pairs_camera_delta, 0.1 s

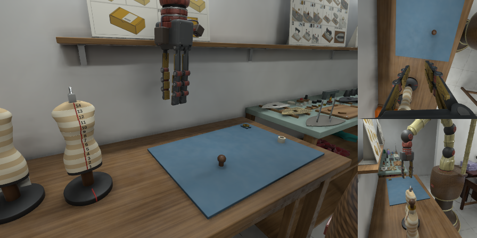R -18 -68 508, -3 93 36, 64 30 -71, 45. Camera 355, 1 -94 -34

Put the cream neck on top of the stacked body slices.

position x=+56 y=+11 z=+30 rotation rx=+0.2 ry=+0.3 rz=-0.5
